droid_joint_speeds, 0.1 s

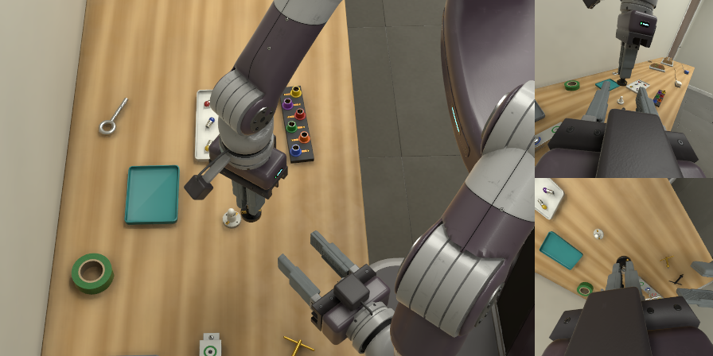R joints -40 45 23 68 0 44 164, 431 125 1022, -1 0 -100, -82 57 0, 10. L joints 51 50 54 85 -103 -87 -8, 362 217 1030, 61 -79 -1, -79 -61 0, 46. Torso joints 852. Camera 402 792 2088, 0 -55 -83, -100 2 -2

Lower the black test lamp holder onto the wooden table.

[-0.07, 0.50, 0.10, -0.25, 0.02, -0.32, -0.19, 0.92, 0.24, 0.03, -0.04, -0.04, -0.24, 0.01, 0.06, 0.51, 0.000]
